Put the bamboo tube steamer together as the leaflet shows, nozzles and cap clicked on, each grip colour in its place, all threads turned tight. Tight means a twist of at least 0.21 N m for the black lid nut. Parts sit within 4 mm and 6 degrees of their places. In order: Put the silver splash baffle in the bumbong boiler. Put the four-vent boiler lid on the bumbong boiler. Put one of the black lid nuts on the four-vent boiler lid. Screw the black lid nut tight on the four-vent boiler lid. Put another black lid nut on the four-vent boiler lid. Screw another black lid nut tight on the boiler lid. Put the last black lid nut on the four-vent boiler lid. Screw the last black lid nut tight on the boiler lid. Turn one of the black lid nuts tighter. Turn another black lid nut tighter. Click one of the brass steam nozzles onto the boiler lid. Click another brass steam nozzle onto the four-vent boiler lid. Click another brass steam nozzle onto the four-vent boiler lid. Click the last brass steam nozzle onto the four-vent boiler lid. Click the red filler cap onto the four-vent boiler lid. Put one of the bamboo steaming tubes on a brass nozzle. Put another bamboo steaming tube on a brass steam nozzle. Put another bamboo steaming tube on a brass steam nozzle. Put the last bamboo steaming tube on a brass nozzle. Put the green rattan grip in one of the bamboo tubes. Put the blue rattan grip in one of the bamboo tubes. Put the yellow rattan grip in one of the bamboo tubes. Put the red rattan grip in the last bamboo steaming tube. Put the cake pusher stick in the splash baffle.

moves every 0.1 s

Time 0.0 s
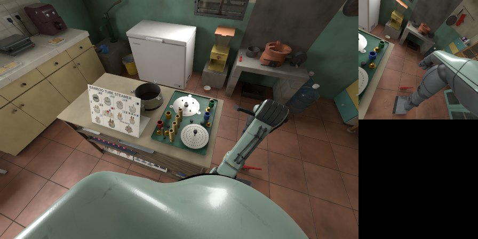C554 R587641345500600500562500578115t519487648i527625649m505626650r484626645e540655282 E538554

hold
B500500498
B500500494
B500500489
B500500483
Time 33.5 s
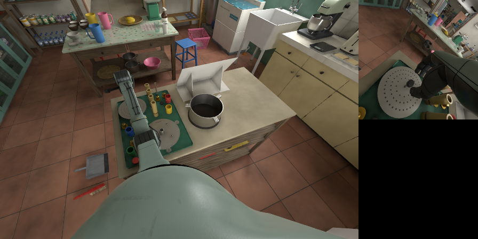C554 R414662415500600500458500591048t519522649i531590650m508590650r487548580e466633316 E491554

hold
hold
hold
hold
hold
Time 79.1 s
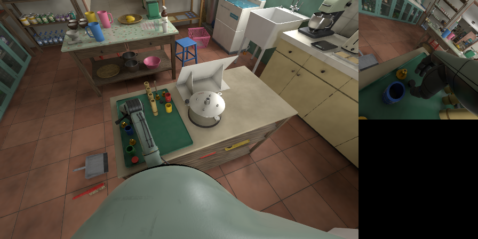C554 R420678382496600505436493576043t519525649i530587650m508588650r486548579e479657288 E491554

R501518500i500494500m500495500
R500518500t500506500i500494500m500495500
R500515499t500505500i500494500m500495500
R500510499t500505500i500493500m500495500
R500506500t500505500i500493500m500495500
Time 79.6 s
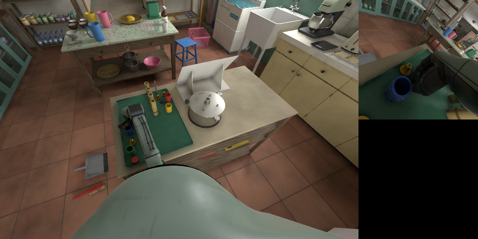C554 R420686382496600505436493577025t520535649i530577650m508580650r486548579e480658285 E491554

Rt500505500i500493500m500495500
Rt500500499i500498500m500495500
Rt500500499i500499499m500495500
Rt500508498i500494498m500498499
Rt502520495i499489497m500495497r500500497
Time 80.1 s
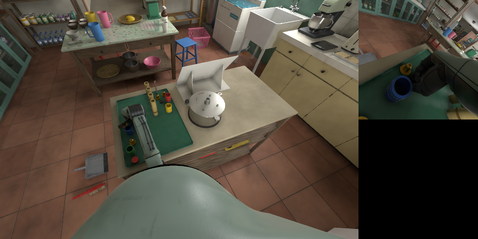C554 R420686382496600505436493577020t519535649i531574650m508575650r486548579e480658285 E491554

Rt502526493i498487497m500492496
Ri498488496r500500496
R501499500t503522493i497487496m499490496r500500497
R502491500r500500497
R506480499500501500500t504522493r500500497
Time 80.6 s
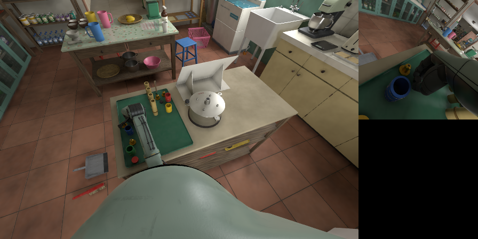C554 R421683382495600505436493577018t518538649i531574651m507575650r487549574e480658285 E491554

R519473499500504500500t504523492i498486495r500501497
R532471498500506500500r500501497
R543475497500507500500t505526491i498485495m500489495r500501497
R549481496500507500500t505529490i497483494m500488495r500501497
R551487496499507499500t505530488m500487494
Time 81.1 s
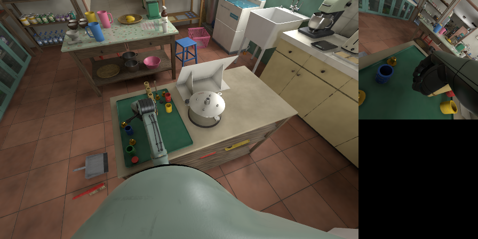C554 R442670380495600507446492584017t519538649i532573651m508575649r486550569e485660284 E491554

R552490496499507499500r500501498
R552491496499507499500r500501499
R553491496499508499500
R553490496499508500500
R553490496499507500500t505530489i496482493
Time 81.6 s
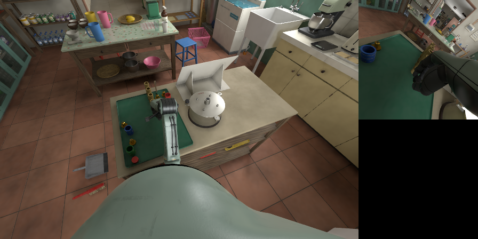C554 R471665378496600507458492590017t519538648i532573651m508575649r486551568e494662281 E491554

R553491496499507499500
R553491496499508499500
R553490497500508499500
R552490497500507499500
R552490496499507499500
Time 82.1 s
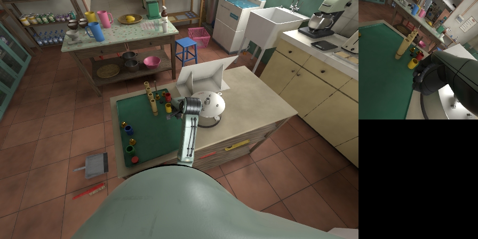C554 R500659376497600507471492595017t519538648i532573650m508575649r486551568e503662281 E491554

R552490496499507499500
R553490496500507499500t506530489
R553490496500508499500
R552491496499508500500
R552490497499507500500
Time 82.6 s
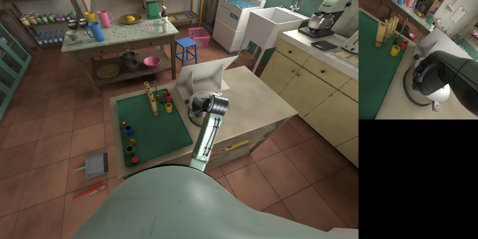C554 R529654374498600507485493599017t519538649i533573650m508575649r486551568e513659284 E491554

R552490497500507499500
R551490496500508499500
R549492496500507499500
R545495497500506499500
R530503498500505499500
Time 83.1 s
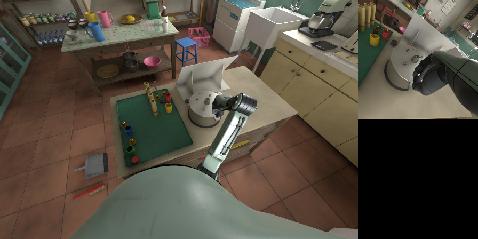C554 R555650372499600507497493600017t519538649i533573650m508575649r486551568e525655287 E491554

R515510499t507530489i495482493
R505508499
R500503500t506524492i496485495m500491497r500501499
Rt505522493i497486495m500493497
hold
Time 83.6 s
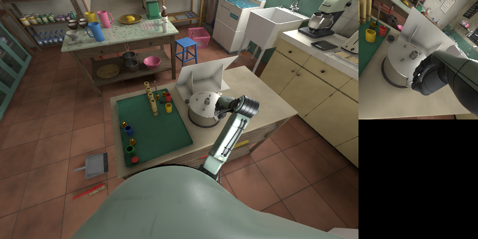C554 R558653372500600507498493600018t521537649i531574651m508574649r486552567e526655286 E491554

Ri497485495m500493497
hold
hold
R499501500499500501500
R497503500
R497504501t502522493r500500501
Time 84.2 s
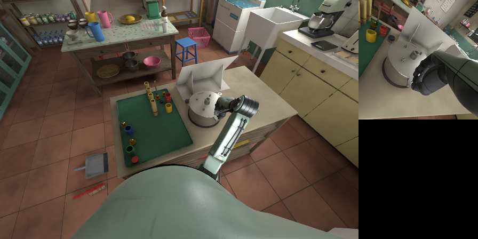C554 R557653372499600506498494600018t521537649i531574651m508574649r486552567e526655286 E491554

R498504500
R499503500500500501500
R499503500
R500503500
R500503500
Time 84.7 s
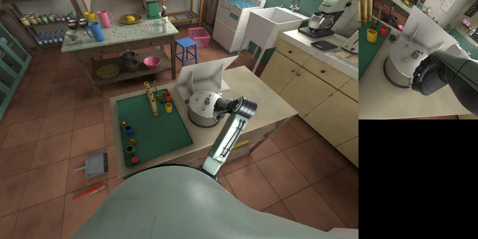C554 R556655372498600506498494600018t520537649i531574651m508574649r486552568e525656285 E491554

R500503500
R500504500500501500500
R500503500500508500500
R499502499500516500500t503524492i497484494
R499503500499526500500t503527491i497483494m500491497
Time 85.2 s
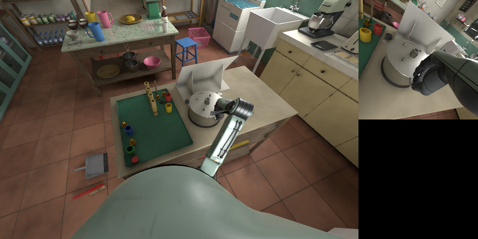C554 R556656372499600507511493599018t520538649i531574651m508575649r486552568e522657283 E491554

R499503500499535500500t504529489i497481493m500489496
R499502500500539499500t505531489
R500502500500538499500m499488495
R500502499500530500500m499488495
R500502500499521500500
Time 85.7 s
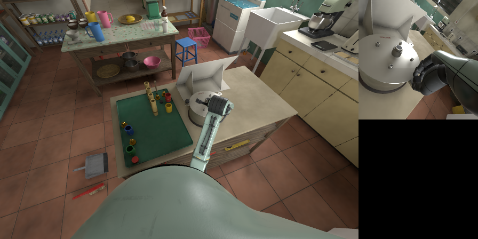C554 R556656372503600506568494573017t519538649i532573650m508575649r486552568e514659284 E491554

R500502500499512499500
hold
hold
R501500499
R501498499
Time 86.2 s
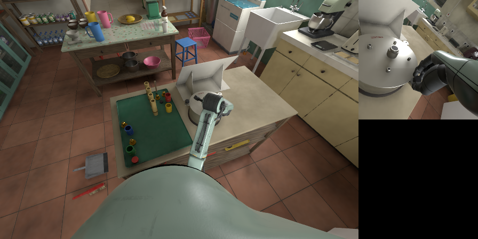C554 R556656372504600505575493565017t520538649i532573650m508575649r486552568e512659285 E491554

R501497499
R501496499
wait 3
R500498500t502516496i498490497m500494498
R500500500t499500500i500499500m500499500
Rt500499500i500501500m500501500
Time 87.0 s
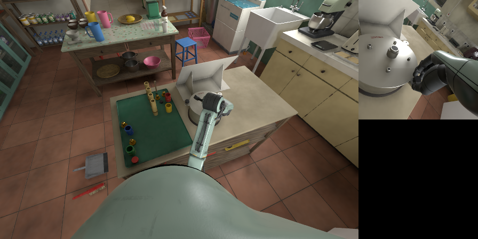C554 R556656372504600505575494565019t519537649i532574651m508575650r486552568e512659286 E491554

hold
Rt500500499i500501499m500501499
R500500500499500501500m500501500
R501501500497501502500t500496500i499505500m500505500r500500501
R503501500495502504500t500492500i499510500m500510500r500498505
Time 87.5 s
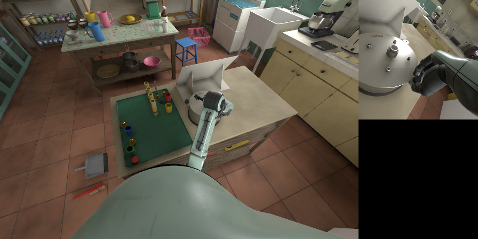C554 R556657372502600502576497565026t519534649i532578650m508580650r486552568e513658287 E491554

R509500492i499508500m500507500r500499506
R515499484t500497500i499503500m500503501r500499506
R516500491m500498501r500499506
R513500504t500501500i500498500r500498505
R500500516r500498504
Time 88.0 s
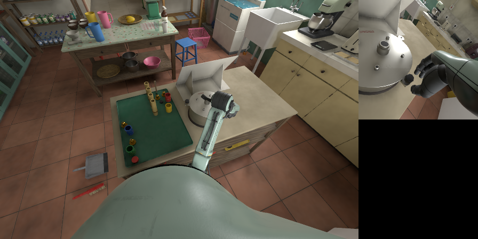C554 R563656370500600500577500564035t519529649i531583650m508583650r486549578e516657288 E491554

R487500522
R480500523
R477500522t507504500
R475500508t509509500
R475501489t503505500
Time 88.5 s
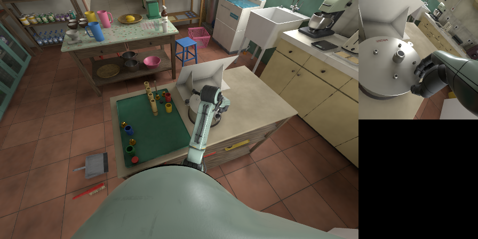C554 R551657377500600500577500564034t521530649i531583650m508583650r486548579e512655292 E491554

R489500480t500501500
R506499481
R516501481t499499500m500495498
R518501479m499489497
R516501478m499487496
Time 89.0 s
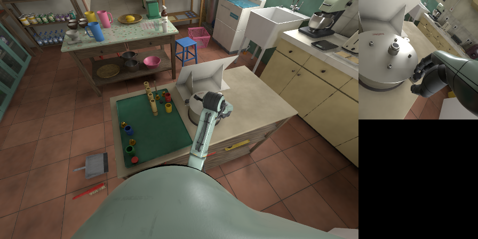C554 R555656368500600501576499565038t520530649i533590651m509584650r487548579e512658286 E491554

R515501481i498494499m499491497
R519501497i497489498m500499500
R519500516i498491498m500503501
R506500525i500499500
R489501525
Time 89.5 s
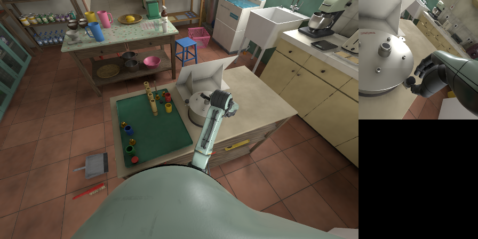C554 R561657372500600500577501564034t516529649i530581650m508582649r487548579e516656289 E491554

R480500523i501502501
R477499522
R475500509t508508500i500501500
R476501490t503503499
R490500480t500501500
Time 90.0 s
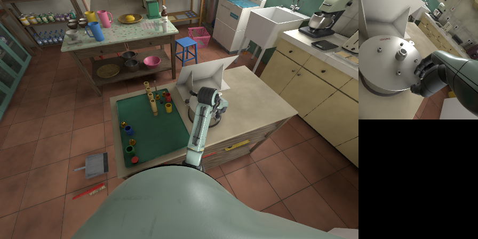C554 R549657375500600500577500564033t521531649i531582650m508583650r487548579e511656291 E491554

R506499480t499499500
R516501480
R518502479m498490498
R516501478m498487498
R515501481i498494499m499491498
